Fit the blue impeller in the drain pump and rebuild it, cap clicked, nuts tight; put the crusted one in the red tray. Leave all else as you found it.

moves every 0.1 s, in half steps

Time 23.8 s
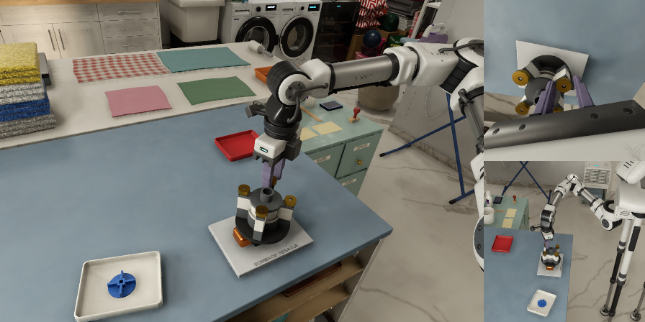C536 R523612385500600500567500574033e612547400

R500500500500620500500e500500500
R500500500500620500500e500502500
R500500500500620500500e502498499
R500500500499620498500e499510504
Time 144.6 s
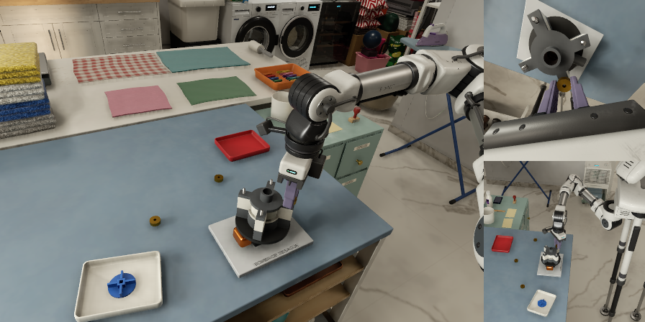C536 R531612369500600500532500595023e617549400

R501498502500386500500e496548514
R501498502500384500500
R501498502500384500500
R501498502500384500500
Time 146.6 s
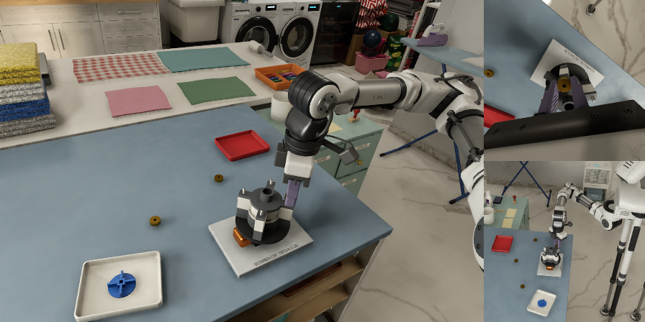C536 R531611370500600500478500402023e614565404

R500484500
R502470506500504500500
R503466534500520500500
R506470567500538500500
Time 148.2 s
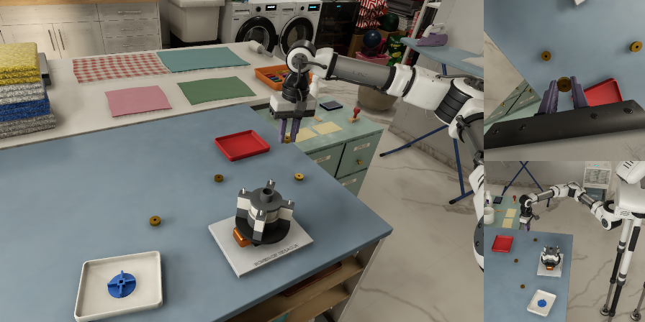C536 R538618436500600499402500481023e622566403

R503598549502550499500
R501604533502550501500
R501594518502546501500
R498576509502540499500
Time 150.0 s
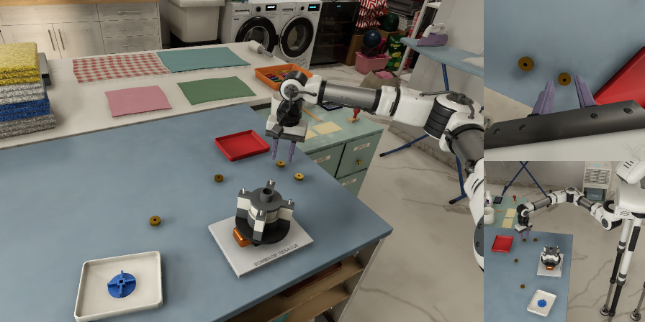C536 R538634442500600500403500526043e620574404

R491392467500528500500
R486396450500530500500
R481410431500530500500
R474426416500528500500
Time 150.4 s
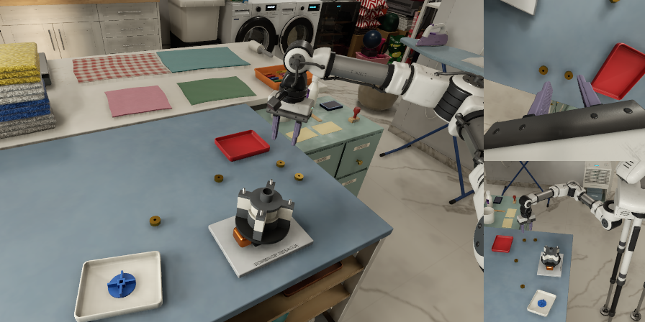C536 R535614432500600500411500545046e621563403

R473444402500528500500
R470460392498530501500
R469476388498530501500
R466486387498528501500
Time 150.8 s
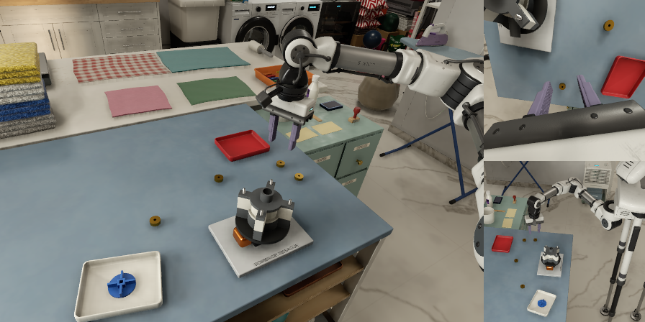C536 R530605411500600500422500562046e620556402

R466494385500528500500
R467498382500530500500
R468500384498530501500
R469500390498528501500
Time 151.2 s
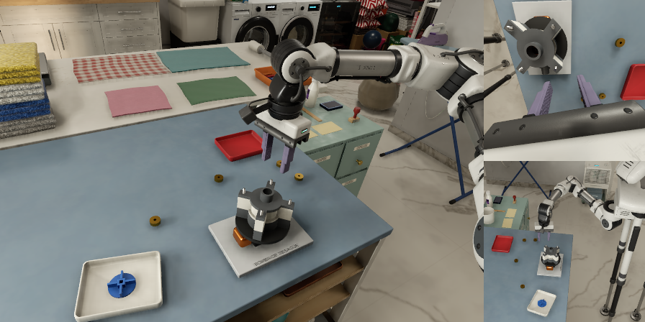C536 R523604387500600501436499577046e613551402

R475500409498528501500
R481498433498528501500
R490498463498518501500
R496500487
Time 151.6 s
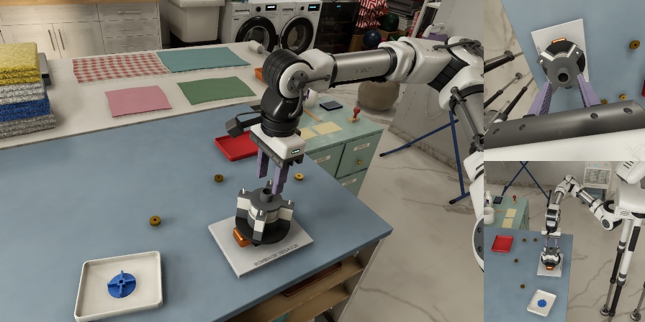C536 R519604373500600500450500587046e606546401

hold
R501502502500500500500
R501504502
R498518499
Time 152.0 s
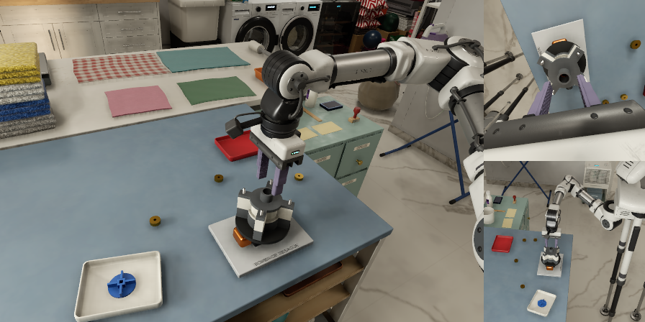C536 R519604373500600500451500587046e606547401

R497534497
R499540498
R500536500
R500520500
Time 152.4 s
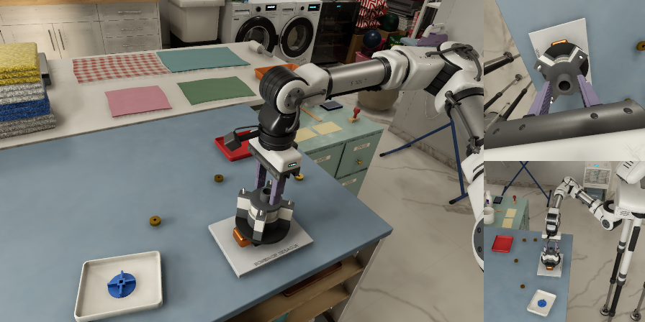C536 R519611372500600500451500587046e605550402

R500508500
hold
R500500500500500500460
R500500500500500500460
R500500500500500500460
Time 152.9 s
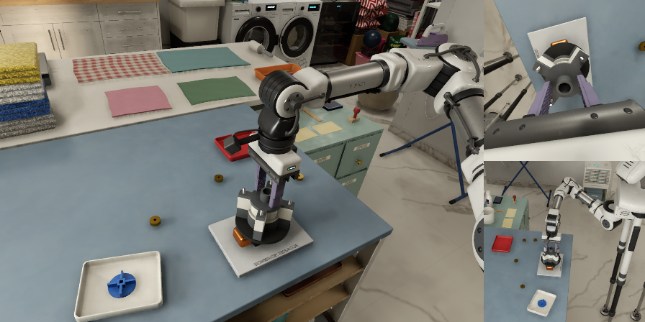C536 R519612372500600500451500587046e605550402

hold
R500500500500500500467
hold
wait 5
R500490500
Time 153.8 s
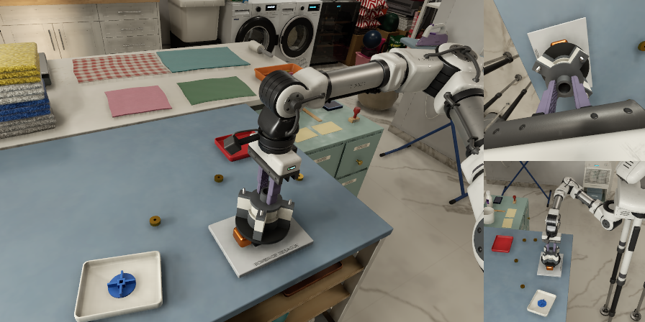C536 R519612372500600500451500587027e605550402

R500478500
R500464500
R497458503
R472460518
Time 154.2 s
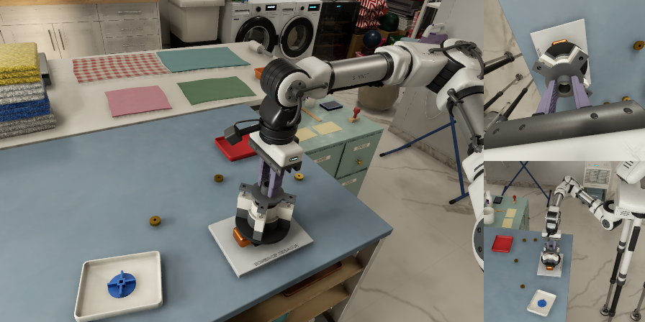C536 R519606373500600500451500587027e605547401

R443470534
R420484549
R410496556
R406508559
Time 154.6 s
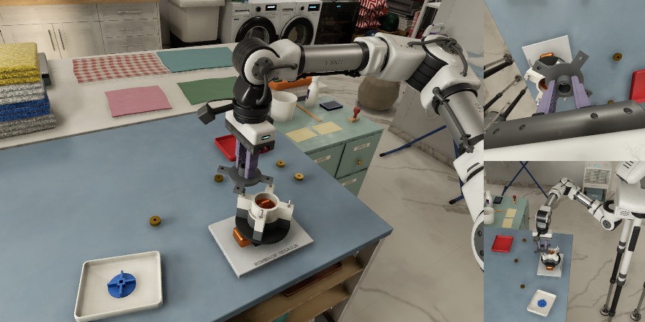C536 R505602381500600499451501587027e593547401

R408520557502500499500
R413540553
R422558549
R437578540
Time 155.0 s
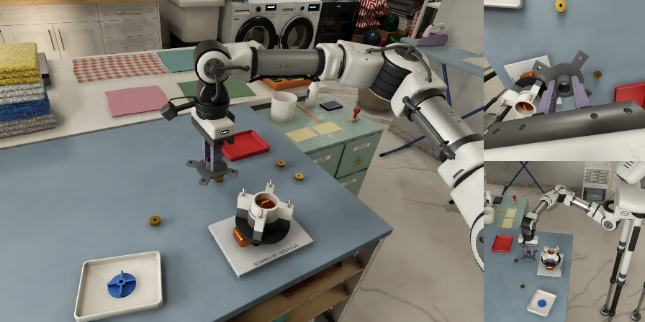C536 R489607391501600500451501587027e577553401

R450594530
R466606520
R478608512
R490596507
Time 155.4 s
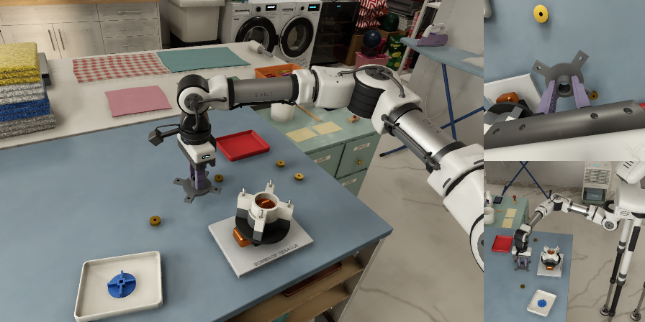C536 R479629397501600500451500587027e569564401

R497578503
R500554500
R502536499500500500515
R500518500
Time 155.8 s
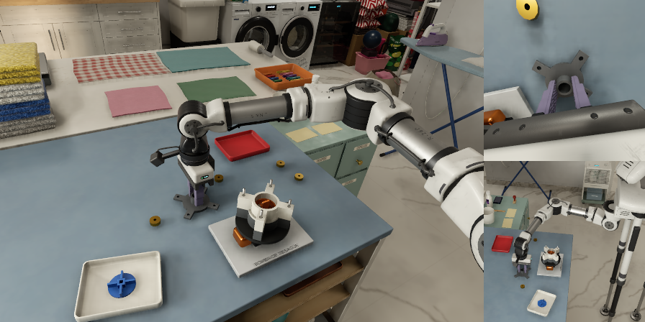C536 R478641397500600500451500587027e568570401

R500506500
hold
hold
hold
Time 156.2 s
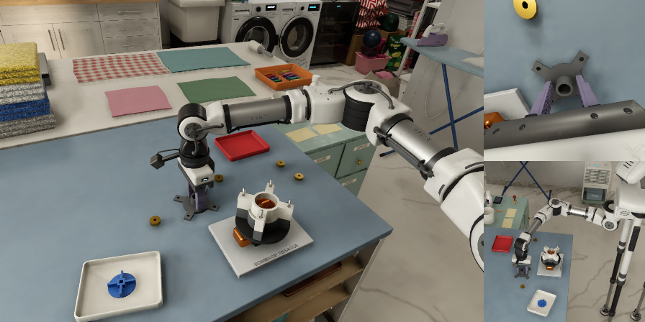C536 R478642397500600500451500587042e568570401

hold
hold
hold
R500476500
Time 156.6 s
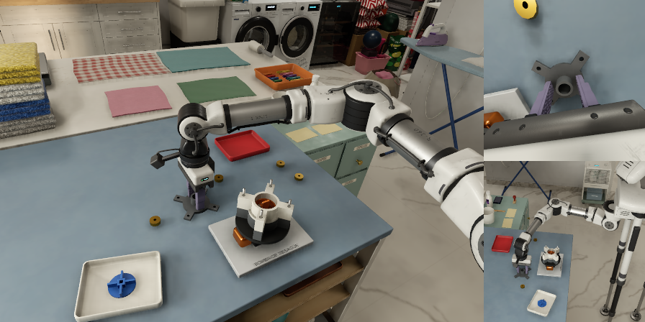C536 R478642397500600500451500587042e568570401

R502450499500500500536
R507418496
R516400491
R528392482
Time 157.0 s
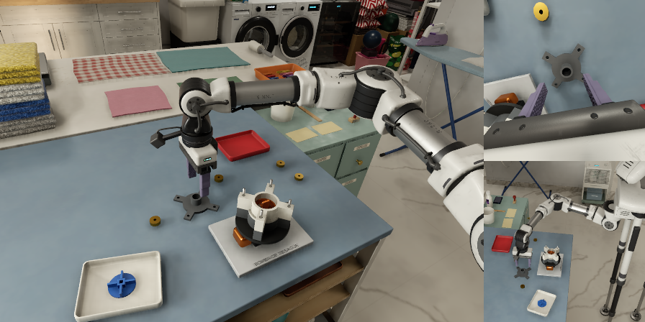C536 R481624396500600500451500587073e570563401

R544398473
R562414462
R576428454
R589448446
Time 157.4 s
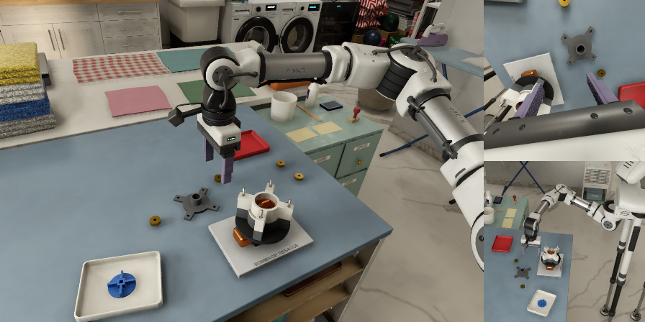C536 R494608388500600501450499587078e582552401

R594464443498500501500
R597480440
R596490442
R580498451
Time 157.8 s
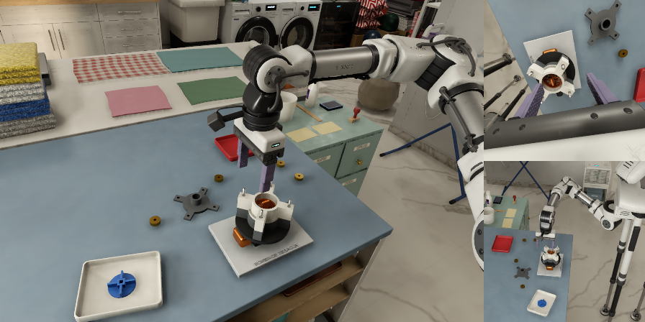C536 R514604376499600501450499587078e599546401

R560500463
R531502479
R512502492
hold
hold
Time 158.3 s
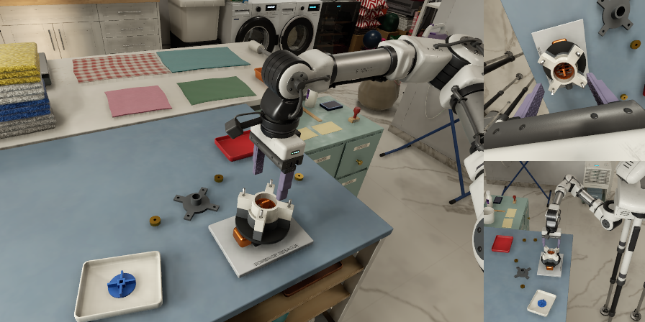C536 R519604373500600500450500587078e606546401

R499520498
R499542496
R499562496
R499566498
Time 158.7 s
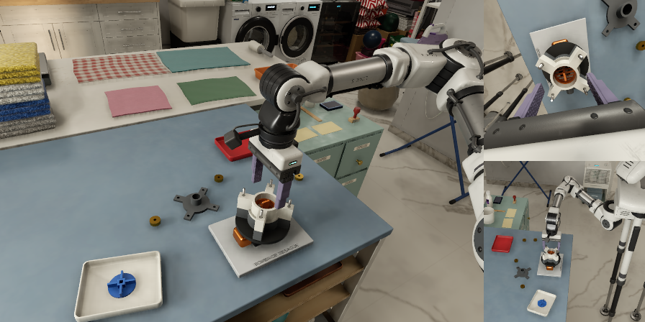C536 R519611372500600500450500587078e605549402

R500556500
R500540500
R499522498
hold
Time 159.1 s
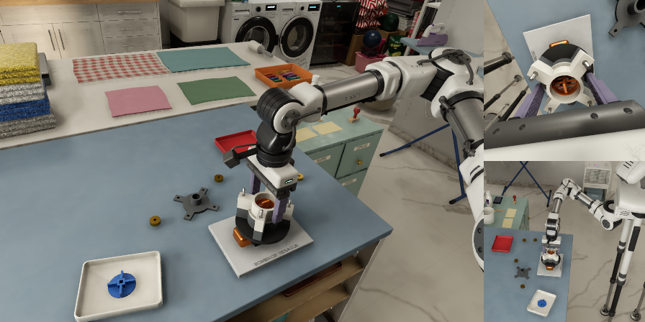C536 R519620372500600500450500587078e604552403

hold
R501500502500500500460
R501500502500500500460
R501500502500500500460
R500500500500500500460
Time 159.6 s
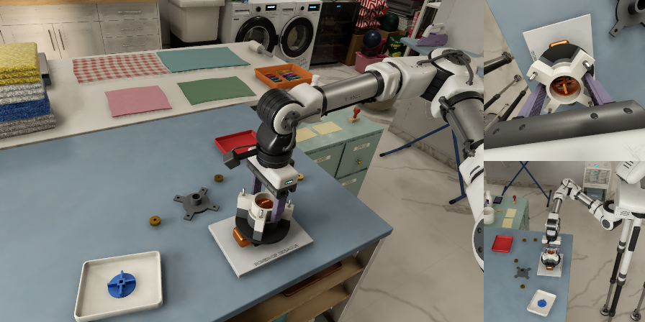C536 R519620372500600500450500587062e604553403

R500500500500500500460
R500500500500500500490
R500500500500500500490
R500500500500500500490
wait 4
R500490500
R500476500
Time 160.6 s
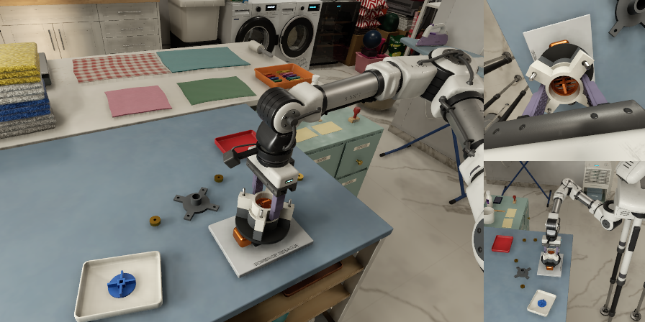C536 R519619372500600500450500587058e604552403

R500460500e503490497
R500450500
R500440500
R503436503
